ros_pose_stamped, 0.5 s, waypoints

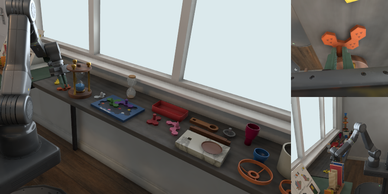R 484 246 28, 1 -37 -93, 100 3 0, 12. Base. Camera -320 -842 604, 77 48 -43, 57 -82 9
pose: {position: {x: 0.4838, y: 0.2462, z: 0.0284}, orientation: {x: 0.685, y: 0.703, z: -0.134, w: 0.134}}
gripper: {position: 0.0118}
base: {forward: 0.0000, left: 0.0000, turn_left: 0.000}

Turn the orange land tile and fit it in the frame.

pose: {position: {x: 0.4962, y: 0.3024, z: 0.1390}, orientation: {x: 0.621, y: 0.761, z: -0.119, w: 0.145}}
gripper: {position: 0.0000}
